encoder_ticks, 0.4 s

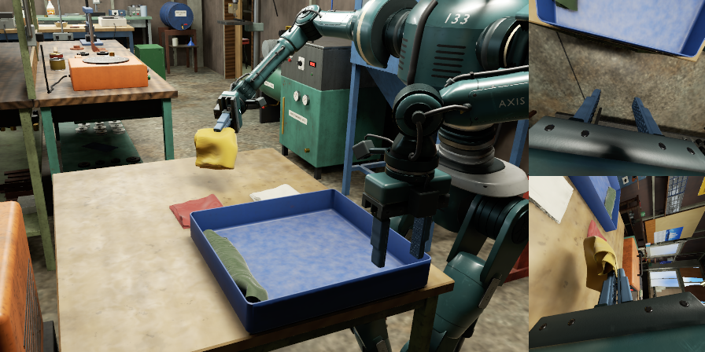R joints -16 92 -26 91 20 46 -42, 428 -417 148, 66 69 -30, 22 21 95, 4. L joints 101 62 -112 105 91 -77 -52, 444 313 164, 1 1 -100, -100 8 -1, 57. Torso joints 440. Base. Camera 891 757 518, -43 -83 -37, -89 45 2
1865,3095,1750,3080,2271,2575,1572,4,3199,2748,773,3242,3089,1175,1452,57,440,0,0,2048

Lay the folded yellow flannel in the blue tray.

2080,2944,1749,3098,1831,2570,1908,4,3199,2748,772,3242,3089,1175,1452,57,440,0,0,2048
